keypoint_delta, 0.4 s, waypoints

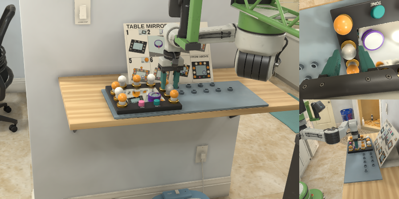R 118 650 1583, 0 100 0, -96 0 -29, 44. Base. Camera 730, 2 41 91, 100 -5 0

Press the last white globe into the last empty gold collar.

R507425499500499500500499500 B500500500
